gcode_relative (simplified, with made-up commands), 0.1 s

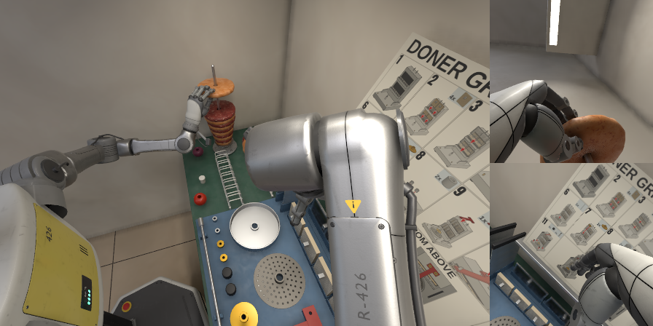R 620 -169 511, 0 0 -100, 100 0 0, 104, tips 9 -10 133, 25 112 135, 7 113 135, -11 113 131. L 649 502 371, 81 58 6, 4 6 -100, 13, tips 16 -34 134, 26 -63 135, 6 -63 135, -12 -63 131. Base. Camera 400 -318 899, 28 60 -75, 88 -46 -4

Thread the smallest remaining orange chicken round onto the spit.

T2 G91 G1 X0.4 Y-0.4 Z-16.2 A0.0 B0.0 C0.0 S0.5
T2 M100 (index) -0.4 0.5 -1.5
